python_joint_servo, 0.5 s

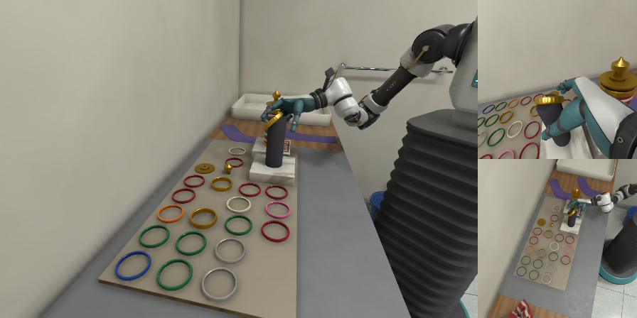R joints -8 34 129 -13 -65 108, 469 -374 192, 77 19 -61, 35 -93 15, 94, tips 15 -8 124, 24 101 125, 6 101 125, -10 40 66, -21 39 59. Torso joints 338. Base. Camera 982 185 438, -49 -75 -45, -84 54 2
arm.servo_j([-0.141, 0.586, 2.249, -0.233, -1.133, 1.878])
arm.gripper.move(0.094)
arm.move_thumb(0.015, -0.008, 0.124)
arm.move_index(0.024, 0.101, 0.125)
arm.move_middle(0.006, 0.101, 0.125)
arm.move_ring(-0.010, 0.040, 0.066)
arm.move_little(-0.021, 0.039, 0.059)
torso.move(0.338)
base.move(0.000, 0.000, 0.000)

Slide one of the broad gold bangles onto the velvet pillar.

arm.servo_j([0.100, 0.696, 2.299, 0.147, -1.572, 1.981])
arm.move_index(0.024, 0.101, 0.126)
arm.move_little(-0.021, 0.040, 0.059)
